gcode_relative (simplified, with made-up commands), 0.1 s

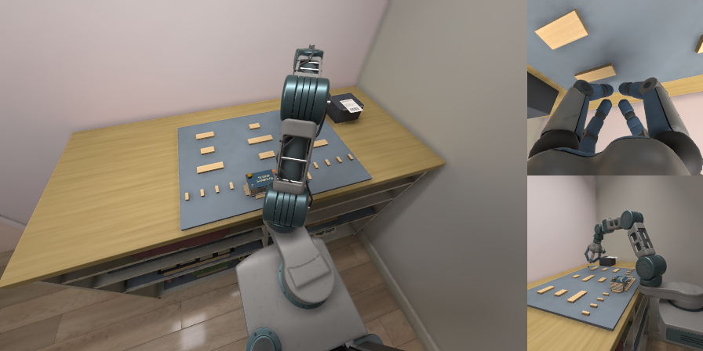R 713 -209 1055, 44 -13 -89, 83 45 34, 20, tips 0 -18 158, 22 0 158, 0 22 158, -22 0 158. Base. Head -17 53. Camera 11 142 1544, 57 -17 -80, -29 -96 0

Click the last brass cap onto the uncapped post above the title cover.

G91 G1 X7.3 Y-6.8 Z-0.4 A-0.2 B-0.7 C-1.0 S3.6
M100 (thumb) 0.0 10.5 -4.0
M100 (index) -15.5 0.0 -5.9
M100 (middle) 0.0 -15.7 -5.9
M100 (ring) 15.9 0.0 -5.9
